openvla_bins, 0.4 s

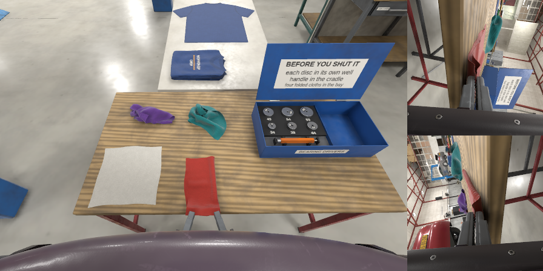R 50 291 677, -29 -67 69, 0 72 70, 2. L -44 292 676, 27 -67 69, 0 -72 -69, 2. Base. Head 0 56. Camera 750, 0 -56 -83

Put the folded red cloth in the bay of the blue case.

128 123 119 128 128 128 9 128 122 119 128 128 128 7 128 128 128 128 128
